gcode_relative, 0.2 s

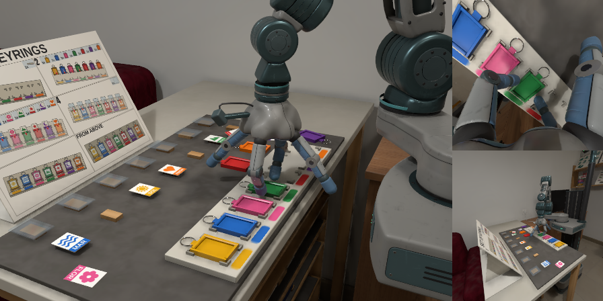R 380 14 884, 0 0 -100, 0 -100 0, 46, tips 0 -33 157, 120 0 141, 0 32 157, -118 0 143. Camera 106 743 1276, 41 -82 -39, -89 -45 0

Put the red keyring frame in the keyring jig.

G91 G1 X0.0 Y0.0 Z0.0 A0.0 B0.0 C0.0 S50.5
M100 (thumb) 0.0 1.1 0.8
M100 (ring) -3.0 0.0 -2.4
